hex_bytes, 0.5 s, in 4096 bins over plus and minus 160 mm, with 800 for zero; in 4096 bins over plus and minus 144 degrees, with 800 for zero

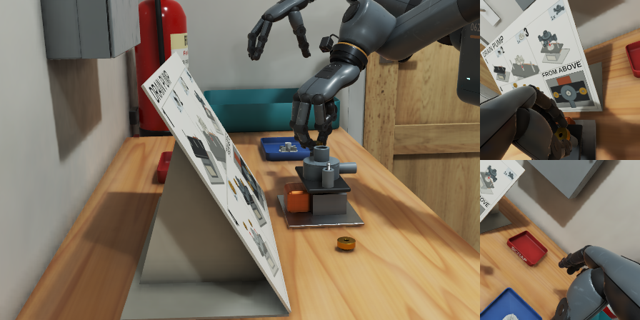R 90 107 1290, 0 100 0, -98 0 -19, 96, tips 17 -13 122, 29 106 123, 6 107 125, -18 107 121. L 125 228 955, -1 100 2, 78 -1 63, 17, tips 16 -29 123, 25 -62 124, 6 -63 123, -14 -42 57. Camera 341, 0 27 96, 100 2 0

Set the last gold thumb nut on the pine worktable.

7FD7FC8008008008000008008008008008008008008008008008008007F58068138007FA494F9080E7F87F78097F3801800800800800800800
